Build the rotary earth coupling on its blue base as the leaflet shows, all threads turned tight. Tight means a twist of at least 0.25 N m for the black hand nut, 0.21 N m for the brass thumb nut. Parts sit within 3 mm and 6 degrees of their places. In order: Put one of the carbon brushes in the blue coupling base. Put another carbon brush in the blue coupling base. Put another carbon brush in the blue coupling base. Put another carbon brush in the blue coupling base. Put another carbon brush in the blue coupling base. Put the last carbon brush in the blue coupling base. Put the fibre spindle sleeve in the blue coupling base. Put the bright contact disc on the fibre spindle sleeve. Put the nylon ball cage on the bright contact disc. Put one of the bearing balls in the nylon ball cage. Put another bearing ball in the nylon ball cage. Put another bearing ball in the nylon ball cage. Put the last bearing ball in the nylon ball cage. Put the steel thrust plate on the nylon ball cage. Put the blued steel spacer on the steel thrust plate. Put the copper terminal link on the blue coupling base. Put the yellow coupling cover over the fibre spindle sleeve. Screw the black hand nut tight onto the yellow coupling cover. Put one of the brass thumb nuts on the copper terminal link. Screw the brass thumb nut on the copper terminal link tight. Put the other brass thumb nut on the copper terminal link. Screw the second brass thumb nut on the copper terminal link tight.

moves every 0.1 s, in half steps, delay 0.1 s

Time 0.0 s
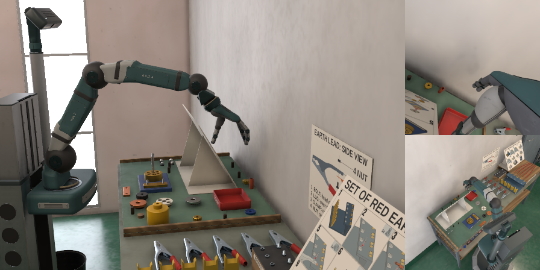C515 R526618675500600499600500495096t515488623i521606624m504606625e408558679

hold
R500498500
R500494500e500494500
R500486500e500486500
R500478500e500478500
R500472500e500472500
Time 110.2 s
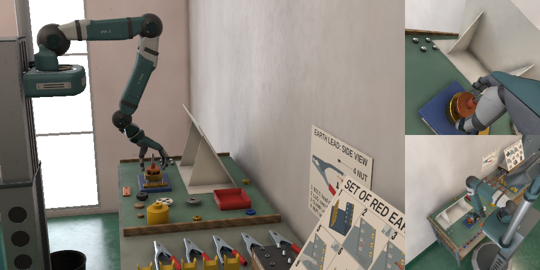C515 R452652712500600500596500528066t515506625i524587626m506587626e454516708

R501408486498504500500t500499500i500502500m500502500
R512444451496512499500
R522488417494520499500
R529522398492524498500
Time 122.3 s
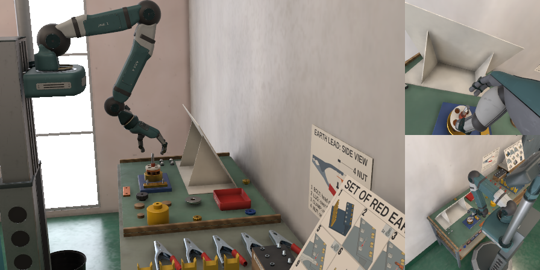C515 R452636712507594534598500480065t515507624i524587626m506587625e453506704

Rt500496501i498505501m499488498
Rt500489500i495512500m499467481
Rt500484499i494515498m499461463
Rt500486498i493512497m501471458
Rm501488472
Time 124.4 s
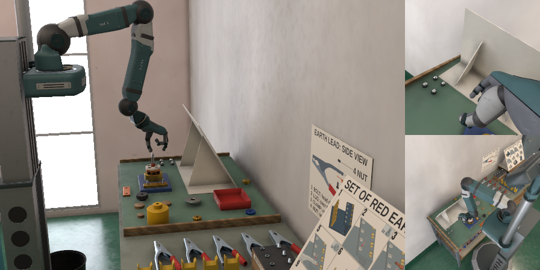C515 R454643740496598522597499525023t515519625i515571626m506543574e444506727

R503532589491466496500t501504499i501493499m500500499
R504532585491470496500t500504500i500498500m500500501
R502532577492474498500t500506499i500495499m500500499
R503526564493478496500t499503500i499502500m500500501
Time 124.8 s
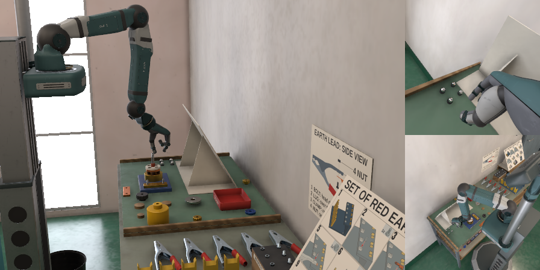C515 R455650758494599513588499547015t515524624i516565625m506543574e438510737

R499516539t500501500
R499504514500496500500
hold
R500500500
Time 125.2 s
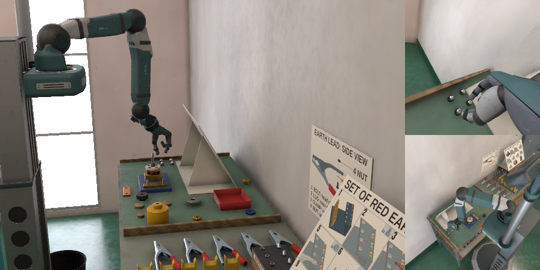C515 R456654767494599509583500556013t515527624i515567625m506543574e435514741

R500502500
R502516500
R502532500
R500544500
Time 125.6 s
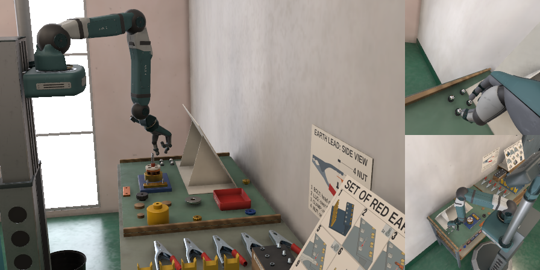C515 R456655767494599509583500556013t515527624i515567625m506543575e435515741

R500548500
R500542498
R500530498
R500516498
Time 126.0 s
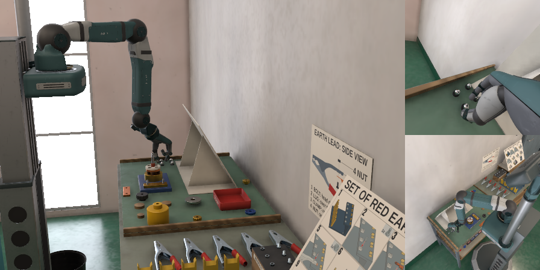C515 R456664767494599509583500556013t515527624i515567625m506543575e436524742

hold
hold
Rt500505500i500496500
hold
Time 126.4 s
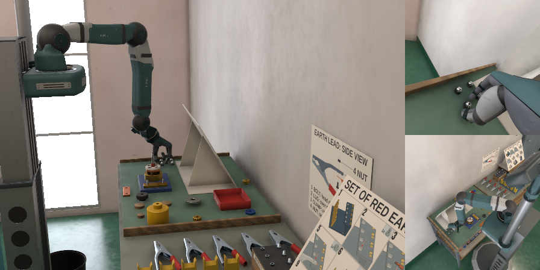C515 R456666767494599509583500556013t515527624i515567625m506543575e436526742

Ri500496500
Rt500504500i500495500
Rt500504500
Rt500504500i501495500
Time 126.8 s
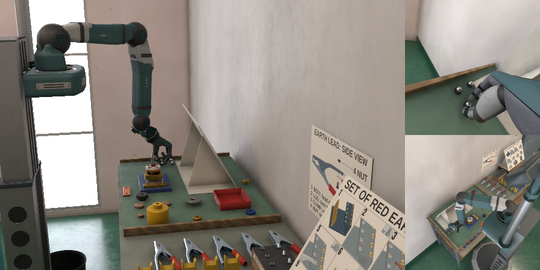C515 R456666767494599509583500556005t515532624i515562625m506543575e436526742

Rt500499500i501495500
Rt500501499i500498499
Rt500506498i500495498m500500498
Rt501508498m500500497
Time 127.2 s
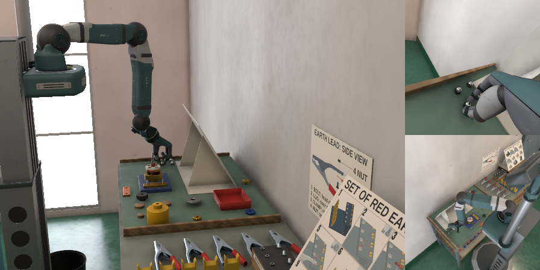C515 R456666767494599509583500556004t515532624i516559625m506543575e436526742

hold
Rm500500497
Ri501495498m500500497
Rm500500497
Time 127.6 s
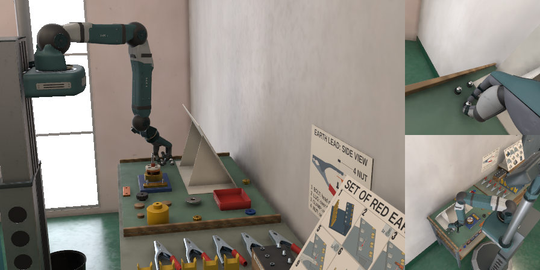C515 R456666767494599509583500556002t515534624i516559625m506544571e436526742

hold
Rm500500497
hold
R500496500
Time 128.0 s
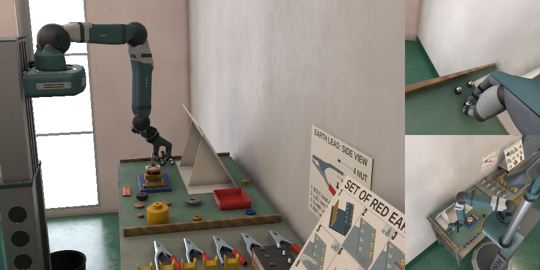C515 R456666767494599509583500556002t515534624i516559625m506544568e436526742

R501476496500502500500m500500497
R501456486500504502500
R502448459501514504500
R500450434502524509500
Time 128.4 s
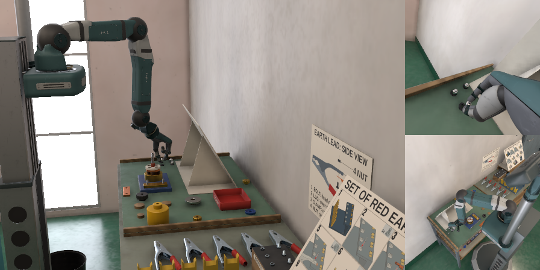C515 R456660765493599509584501554002t515534624i516559625m506544565e436521741

R499460418503530511500
R500468414503534513500
R500472414503534513500
R502474416503534511500
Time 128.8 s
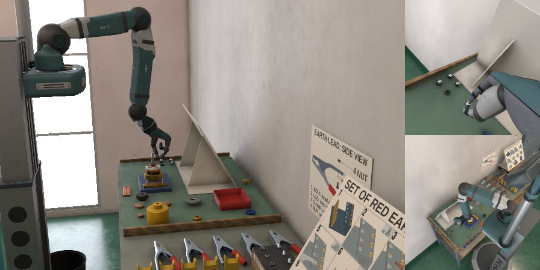C515 R456652748488598514594507534002t515534624i516559625m507544564e441512733

R501476418503534511500
R501476418503534511500
R501476418503534511500
R502478422504534509500
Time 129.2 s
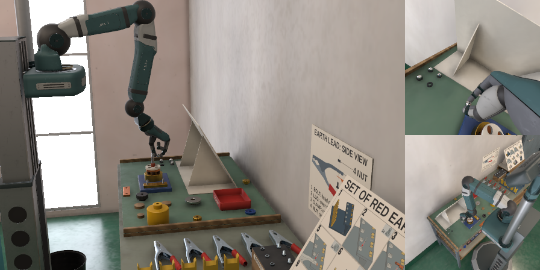C515 R455647732484597521599514510002t515534624i516559625m507544564e446506722

R501484426504532509500
R502494433502530507500
R500512449503522505500
R500524467501514504500
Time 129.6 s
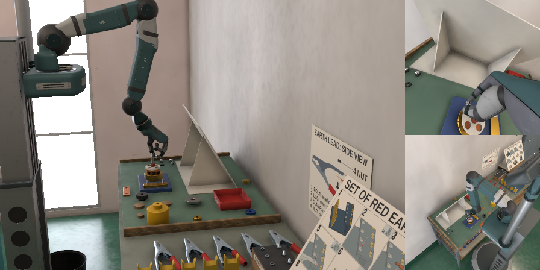C515 R455644718485595527597519488002t515534624i516559625m507544564e450503710

R500520484
R501506494500502500500
R501500496
hold
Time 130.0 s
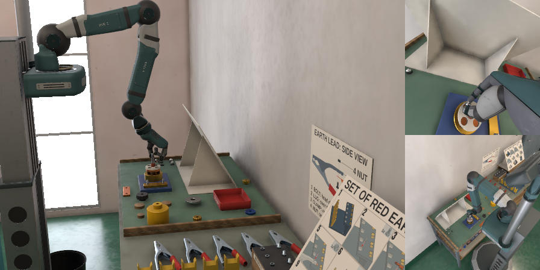C515 R455647715485595528596521484002t515534624i516559625m507544564e452506707

hold
R500500500
R500502500
R500506500
R500508500
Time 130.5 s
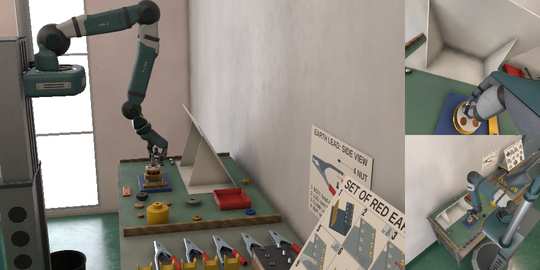C515 R455647715485595528596521483002t515534624i516559625m506544564e452506706

R500508500
R500506500
hold
hold
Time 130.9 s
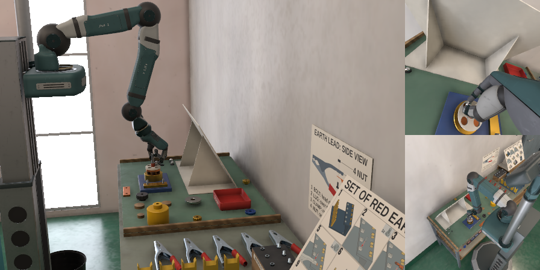C515 R455649715485595528596521484002t515534624i516559625m507544564e453508707

Rt501505499i500496499m500501500
Rt500502500i500499500m500501500
Rt500499500i500501500m500499500
Rt500498500i500503500m500499500
